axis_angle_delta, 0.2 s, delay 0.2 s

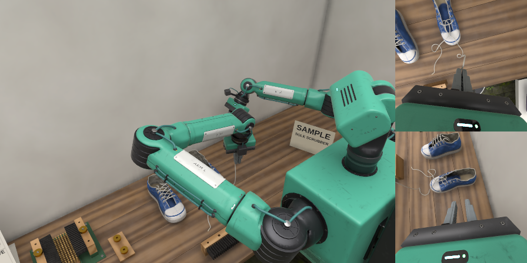R 734 -155 208, 4 58 -82, 100 -5 1, 21. L 495 -8 237, 13 -7 -99, -42 -91 1, 2. Base. Camera -200 650 1073, 67 -46 -59, -58 -81 -3

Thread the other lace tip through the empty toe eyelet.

right position: 0.1 0.0 0.0; rotation: 0.03 0.67 0.74 0.1; gripper: 2.1
left position: -0.1 4.8 -5.1; rotation: 0.07 0.14 0.99 17.2; gripper: 0.0
base: 0.0 0.0 0.0
